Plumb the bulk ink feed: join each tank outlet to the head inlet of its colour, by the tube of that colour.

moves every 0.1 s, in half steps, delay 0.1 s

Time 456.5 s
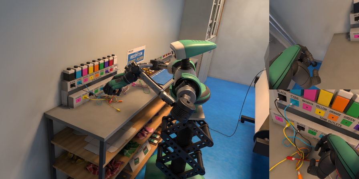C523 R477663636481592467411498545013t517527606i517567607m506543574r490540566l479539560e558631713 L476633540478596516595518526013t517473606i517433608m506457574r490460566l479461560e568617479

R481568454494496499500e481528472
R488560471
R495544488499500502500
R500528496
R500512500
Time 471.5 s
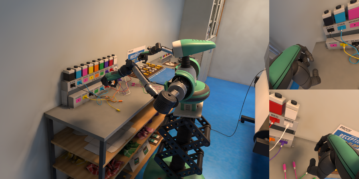C523 R532633735473596498433483572013t518527606i517567608m506543574r490540566l479539560e638617737 L469633578482596520598518506013t517473606i517433608m506457574r490460566l479461560e548617497

B499478423
B499478423
B499479427
B499480434
B499483442
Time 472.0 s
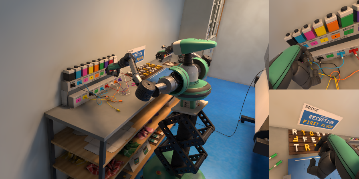C523 R574633763474596505455483588013t518527606i517567608m506543574r490540566l479539560e677617736 L471633629488596524596518479013t517473606i517433608m506457574r490460566l479461560e525617529

B499486453
B500490465
B500494478
hold
hold
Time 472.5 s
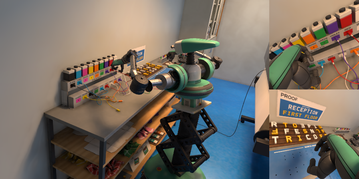C523 R598633772474596509467483593013t518527606i517567608m506543574r490540566l479539560e699617730 L477633653491596525592518466013t517473606i517433608m506457574r490460566l479461560e516617550

hold
hold
hold
hold
hold
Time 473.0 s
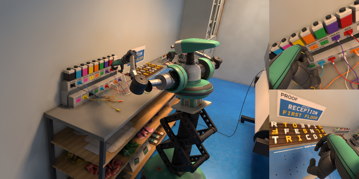C523 R598633772475596509467483593013t518527606i517567608m506543574r490540566l479539560e699617730 L477633653491596526592518466013t517473606i517433608m506457574r490460566l479461560e516617550

hold
L508502511501498498500
L519506525501496498500
L536510548502494496500
L551516567503490495500
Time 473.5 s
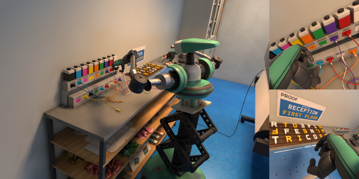C523 R598633772475596509467483593013t518527606i517567608m506543574r490540566l479539560e699617730 L480634656491596526593517468013t517473606i517433608m506457574r490460566l479461560e515616552

L561520578503488495500
L566522583503486495500
L566522583505486494500e470450595
L565522585505486494500
L564522582505488494500
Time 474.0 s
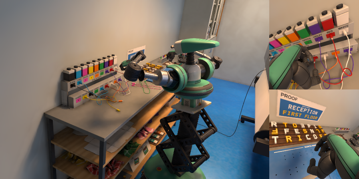C523 R598633772475596509467483593013t518527606i517567608m506543574r490540566l479539560e699617730 L496639677493596529597513480013t517473606i517433608m506457574r490460566l479461560e506605572

L566526583505488494500
L564526582505486494500e497476615
L563526584505486494500e507480618
L564528582505488494500e514488613
L564530582507488495500e521498612
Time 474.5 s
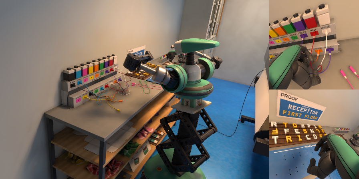C523 R598633772475596509467483593013t518527606i517567608m506543574r490540566l479539560e699617730 L513646700494595532599509492013t517473606i517433608m506457574r490460566l479461560e504598602

L564530582507486495500e528504608
L563534579507486495500e534510605
L563540579506488496500e542520602
L561538578506488496500e548524596
L560544576506488496500e553528590
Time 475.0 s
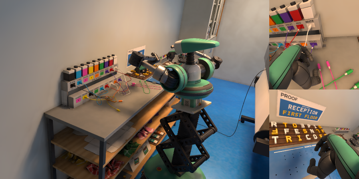C523 R598633772475596509467483593013t518527606i517567608m506543574r490540566l479539560e699617730 L530656721494593536600505504013t517473606i517433608m506457574r490460566l479461560e512599631

L558550575507488495500e557534583
L554558570507488495500
L549562563506488496500
L537562546e543560547
L525558531e527566527
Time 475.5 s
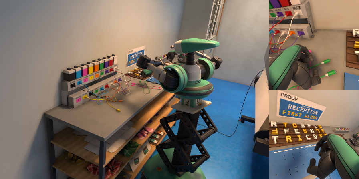C523 R598633772475596509467483593013t518527606i517567608m506543574r490540566l479539560e699617730 L544671740493591540599500516013t517473606i517433608m506457574r490460566l479461560e528609652

L511544514e512554513
L503528504502500501500e503536504
L500514500
hold
hold
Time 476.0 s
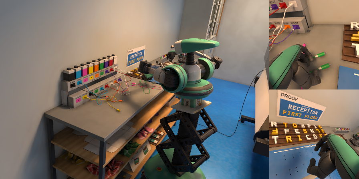C523 R598633772475596509467483593013t518527606i517567608m506543574r490540566l479539560e699617730 L546679743493591541599500516013t517473606i517433608m506457574r490460566l479461560e531621656

hold
L497506510500502500500t500499500i500501500e504516502
L496514521t501496499i501504499m500500499r500500499l500500499e509532505
L496528525498504499500t500499500i500501500m500500501r500499500l501500500e514542507
L496534525498504499500t500496499i500503499m500500499r500500499l500500499e517544506
L499534520500504500500t500501500i500501500m500500501r500500501l500500501e516542504
